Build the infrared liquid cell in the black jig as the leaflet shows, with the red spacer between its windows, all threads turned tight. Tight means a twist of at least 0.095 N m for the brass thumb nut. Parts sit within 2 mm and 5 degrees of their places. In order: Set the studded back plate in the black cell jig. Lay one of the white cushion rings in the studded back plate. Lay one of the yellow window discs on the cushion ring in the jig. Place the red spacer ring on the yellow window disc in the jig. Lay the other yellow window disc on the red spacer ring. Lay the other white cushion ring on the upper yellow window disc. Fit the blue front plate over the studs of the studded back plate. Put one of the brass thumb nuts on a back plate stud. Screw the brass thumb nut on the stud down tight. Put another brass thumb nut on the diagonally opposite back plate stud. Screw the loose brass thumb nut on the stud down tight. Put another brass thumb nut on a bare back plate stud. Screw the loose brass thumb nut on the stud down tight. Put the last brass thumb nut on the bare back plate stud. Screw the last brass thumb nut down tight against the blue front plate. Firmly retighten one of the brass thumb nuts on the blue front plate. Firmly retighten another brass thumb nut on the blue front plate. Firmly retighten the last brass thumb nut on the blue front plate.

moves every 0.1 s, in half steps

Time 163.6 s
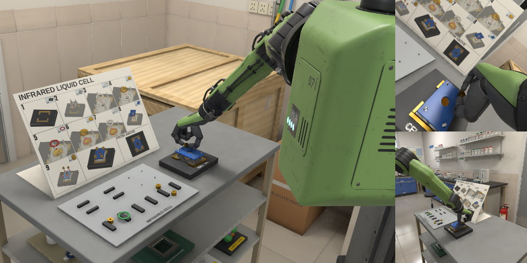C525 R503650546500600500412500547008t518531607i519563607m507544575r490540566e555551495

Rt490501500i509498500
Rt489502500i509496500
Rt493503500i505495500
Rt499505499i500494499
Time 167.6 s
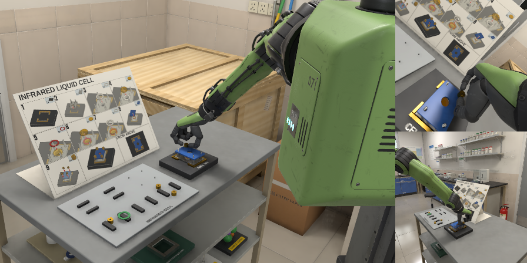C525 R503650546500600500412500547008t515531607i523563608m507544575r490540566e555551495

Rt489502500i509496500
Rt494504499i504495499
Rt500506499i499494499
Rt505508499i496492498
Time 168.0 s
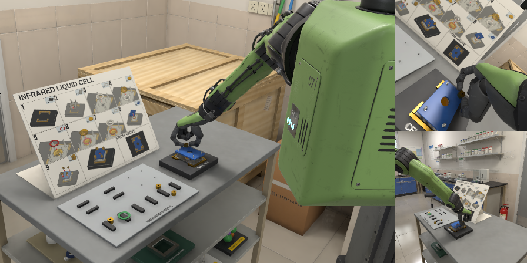C525 R503650546500600500412500547000t508536606i528557607m507544575r490540566e555551495

Rt506506499i495493498
hold
Rt505503498
Rt506503498i497496497
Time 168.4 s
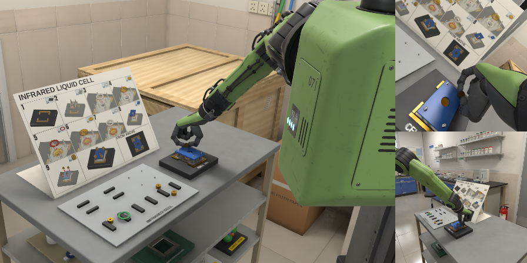C525 R503650546500600500412500547000t511536607i526556608m507544575r490540566e555551495

Ri496496497
Rt506504498i495496497
Rt507505497
Ri497495497
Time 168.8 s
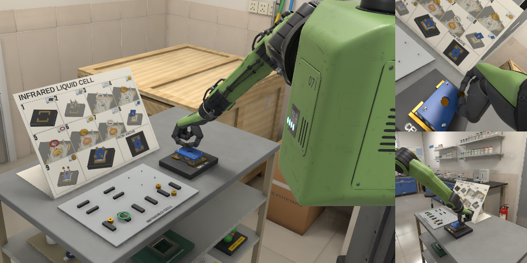C525 R503650546500600500412500547002t515534607i521558608m507544575r490540566e555551495

Rt506505497i498495497
Rt503499500i498500500
Rt502498500i499503500
Rt502497500i500505500
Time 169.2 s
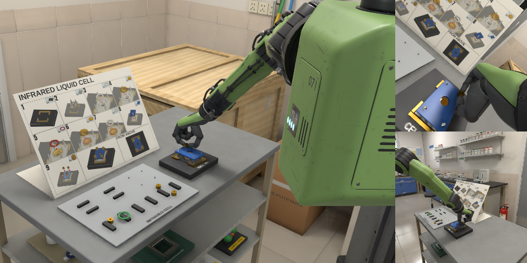C525 R503650546500600500412500547005t518532607i518560608m507544575r490540566e555551495

Rt500498499i501504499
Rt496499499i505502499
R500500500t490501500i508499500
Rt489502500i510496500
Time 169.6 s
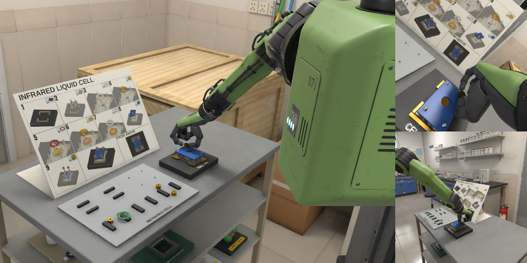C525 R503650546500600500412500547007t512531606i525562607m507544575r490540566e555551495

Rt492503500i506496500
Rt498505499i501494499
Rt503507499i496493498
Rt505508499i495492498
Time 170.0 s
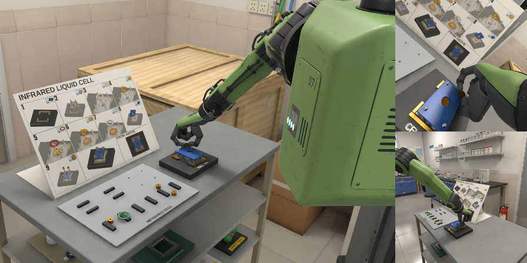C525 R503650546500600500412500547000t509537606i527556607m507544575r490540566e555551495

Rt505505499
Rt505504499i497496498
Rt506503498
Rt507503498i496496497
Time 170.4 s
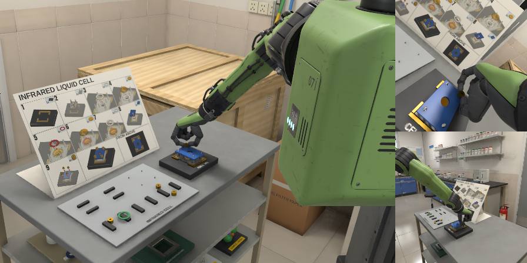C525 R503650546500600500412500547000t510536606i526556608m507544575r490540566e555551495

Rt508503498i496496497
Ri496496497
Rt507504497i496495497
Rt507505497i497495497
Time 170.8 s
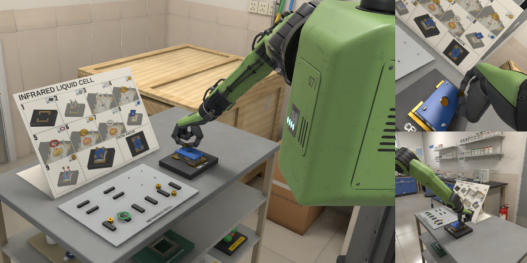C525 R503650546500600500412500547002t516534607i520558608m507544575r490540566e555551495

hold
Rt503499500i499501500
Rt501497500i499504500
Ri499505500
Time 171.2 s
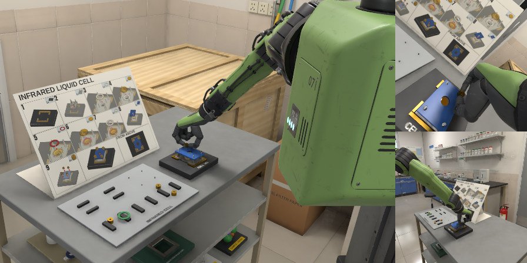C525 R503650546500600500412500547006t519532607i518561607m507544575r490540566e555551495

Rt497498500i503503500
Rt492500500i507500500
Rt489501500i510497500
Rt490502500i508496500
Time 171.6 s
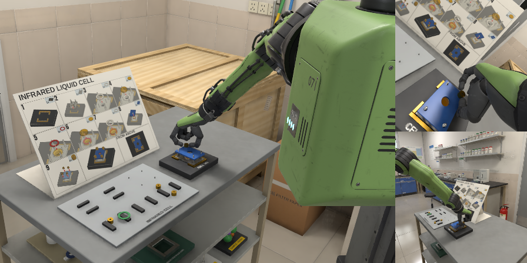C525 R503650546500600500412500547006t510532607i527561608m507544575r490540566e555551495

Rt496504499i503495499
Rt501506499i498494498
Rt505508498i495492497
Rt506506499i496494498
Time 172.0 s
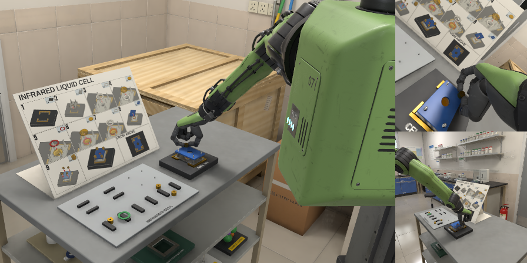C525 R503650546500600500412500547000t509537606i527556607m507544575r490540566e555551495

Rt505504499
Ri497496498
Rt506503498i496496497
Rt507503498i496496497
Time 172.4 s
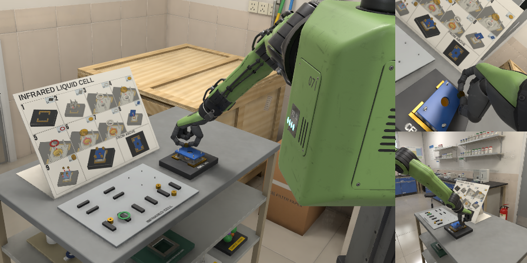C525 R503650546500600500412500547001t512535607i525557608m507544575r490540566e555551495

Ri496496497
Rt506505497i496495497
Rt506505497
hold
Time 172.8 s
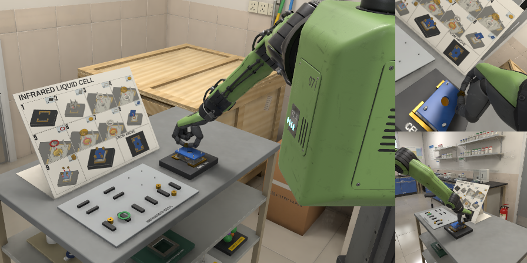C525 R503650546500600500412500547002t517534607i520558608m507544575r490540566e555551495

Rt502499500i498500500
Rt502498500i499503500
Rt502497500i499505500
Rt499498500i501504500
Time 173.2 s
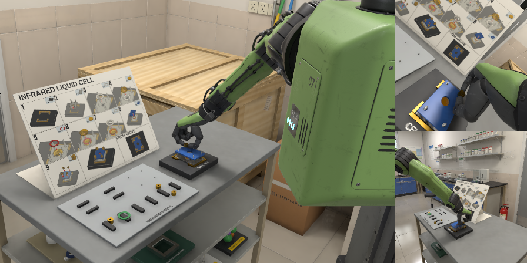C525 R503650546500600500412500547007t520531607i518562607m507544575r490540566e555551495

Rt494499500i505502500
Rt489501500i509498500
Rt489502500i510496500
Rt493503500i505495500
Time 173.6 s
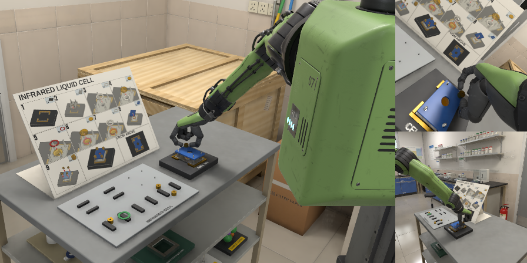C525 R503650546500600500412500547005t508532607i528560608m507544575r490540566e555551495

Rt499505499i500494499
Rt504508498i496493497
Rt506508498i496493497
Rt505504499
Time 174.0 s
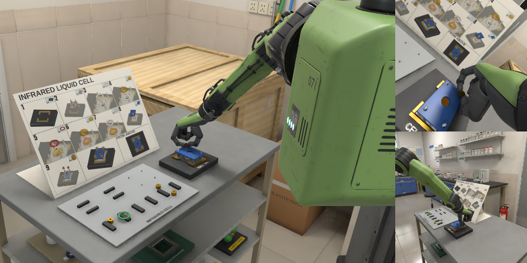C525 R503650546500600500412500547000t509537606i527556607m507544575r490540566e555551495

Rt505503499i496496498
Rt506503498
Rt506503498i495496497
Rt507504497i496496497
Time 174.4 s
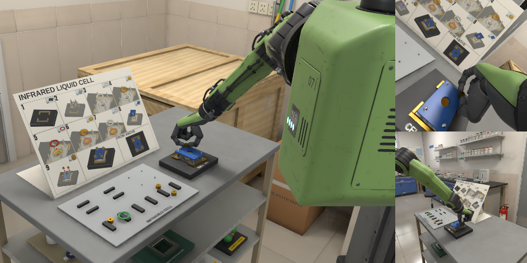C525 R503650546500600500412500547001t513535607i524557608m507544575r490540566e555551495

Ri496496497
Rt506505497i496495497
Rt505505497
hold
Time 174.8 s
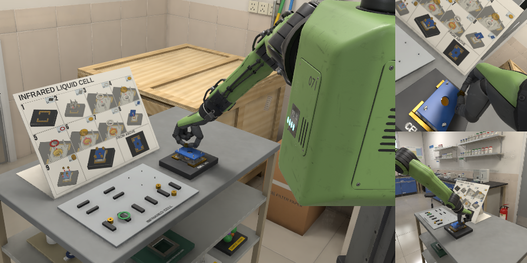C525 R503650546500600500412500547002t517534606i518558608m507544575r490540566e555551495

Rt502498500i500502500
Rt502497500i500505500
Rt501497500
Rt497499500i504503500
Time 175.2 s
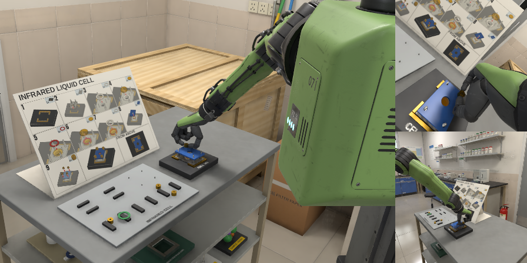C525 R503650546500600500412500547008t519531606i518563607m507544575r490540566e555551495

Rt491500500i508499500
Rt488502500i510497500
Rt491503500i507496500
Rt497504499i502495499
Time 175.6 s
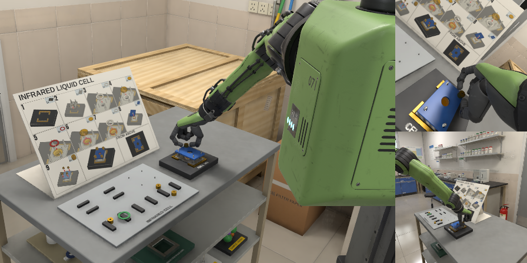C525 R503650546500600500412500547004t507533606i529560608m507544575r490540566e555551495

Rt503507499i498493498
Rt505508498i495492497
Rt505505499i496494498
Rt505504499
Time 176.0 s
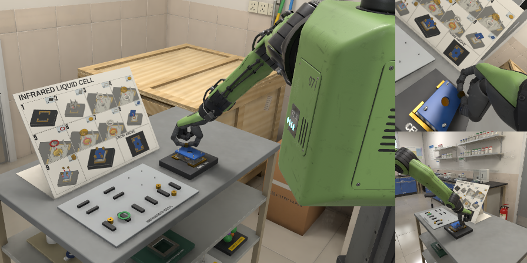C525 R503650546500600500412500547000t509537606i527556607m507544575r490540566e555551495

Ri496496498
Rt506503498
Rt506503497i495496497
Rt507504497i496496497
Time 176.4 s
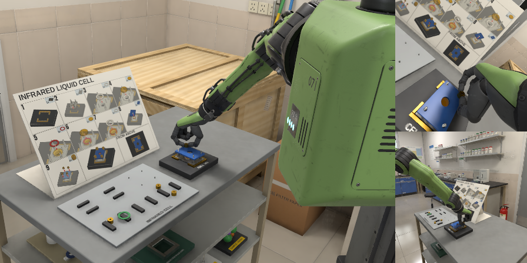C525 R503650546500600500412500547001t513535607i523557608m507544575r490540566e555551495

Rt507505497i496496497
hold
Rt505505497
Rt503499500i499501500
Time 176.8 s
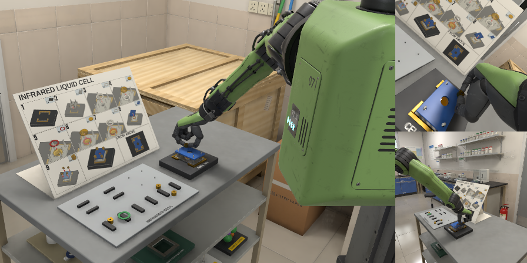C525 R503650546500600500412500547003t518534606i519559608m507544575r490540566e555551495

Rt502498500i499504500
Rt501497500i499505500
Rt498498500i502503500
Rt493499500i506500500
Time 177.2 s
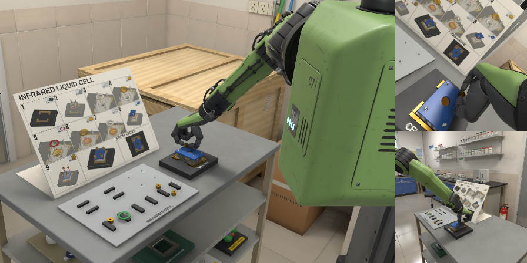C525 R503650546500600500412500547008t518531607i519563608m507544575r490540566e555551495

Rt490501500i510497500
Rt490502500
Rt495504499i504496499
Rt500506499i499494499
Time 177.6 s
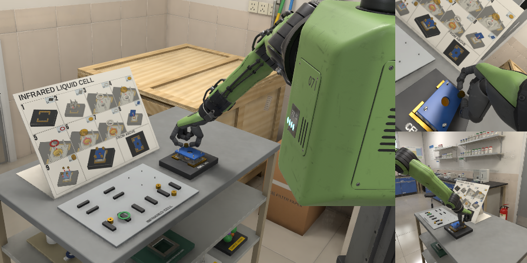C525 R503650546500600500412500547003t507534606i528559607m507544575r490540566e555551495

Rt504508499i496492498
Rt506506499i496493498
hold
Rt505504498
Rt505503498i496496497
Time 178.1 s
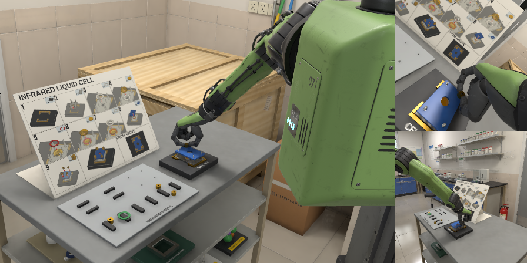C525 R503650546500600500412500547000t510536607i527556607m507544575r490540566e555551495

Rt506503498i495496497
Rt507503498i495496497
Rt507504497i496496497
Rt507505497i497495497
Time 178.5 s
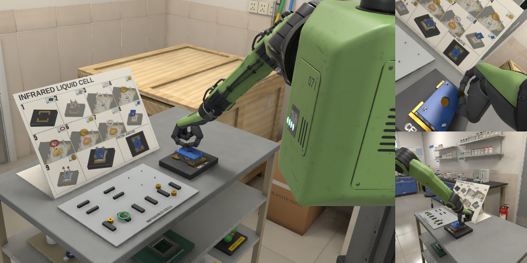C525 R503650546500600500412500547002t514534607i521558608m507544575r490540566e555551495

Rt506505497i498495497
Rt503499500i498500500
Rt502498500i499503500
Rt501497500i499505500
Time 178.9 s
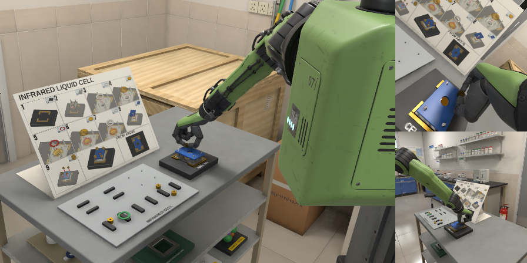C525 R503650546500600500412500547004t518533607i518560608m507544575r490540566e555551495

Rt500498499i501504499
Rt495499500i505502500
Rt491501500i509498500
Rt489502500i510496500
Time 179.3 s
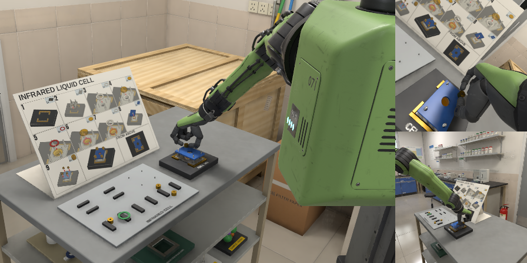C525 R503650546500600500412500547008t514531606i523563607m507544575r490540566e555551495

Rt492503500i506495500
Rt498505499i501495499
Rt503507499i497493498
Rt505508498i495492497
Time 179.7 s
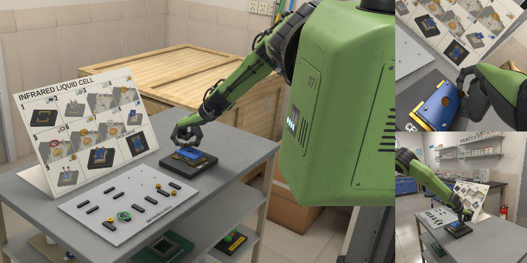C525 R503650546500600500412500547000t508536606i528556607m507544575r490540566e555551495

Rt505504499i496495498
hold
Rt506503498
Rt506503498i496496497
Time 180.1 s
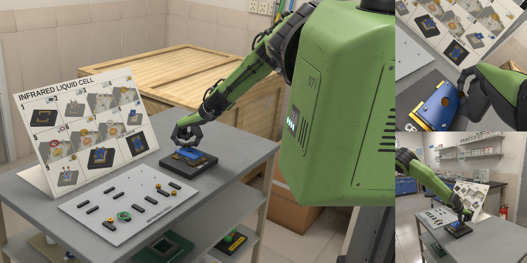C525 R503650546500600500412500547000t510536607i526556607m507544575r490540566e555551495

Rt507504497i496496497
Rt507504497i495496497
Rt507505497i496495497
hold
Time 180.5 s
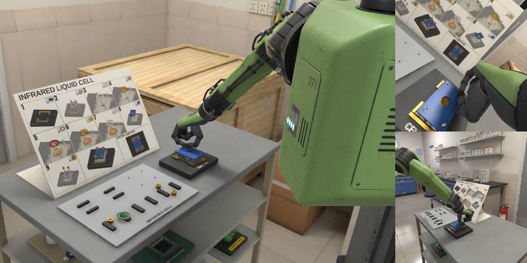C525 R503650546500600500412500547002t516534606i521558608m507544575r490540566e555551495

Rt504505498
Rt502499500i499501500
Rt501497500i499504500
Ri499505500
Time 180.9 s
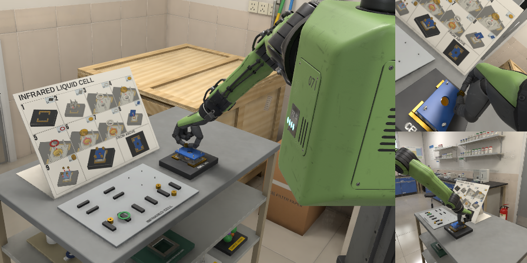C525 R503650546500600500412500547004t519533607i519560607m507544575r490540566e555551495

Rt497498500i503504500
R500500500t492500500i507500500
Rt489502500i510497500
Rt490502500i508496500
